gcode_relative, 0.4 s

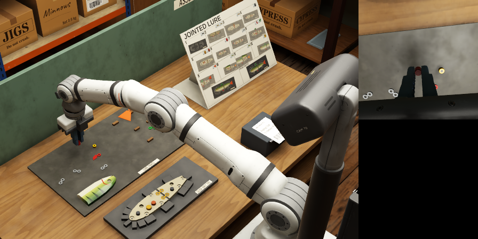R 805 108 63, 6 -1 -100, -2 -100 0, 11. Base. Camera -351 843 1312, 52 -55 -66, -73 -69 0

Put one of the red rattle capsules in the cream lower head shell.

G91 G1 X-101.9 Y10.2 Z16.9 A0.0 B0.0 C0.5 S7.9
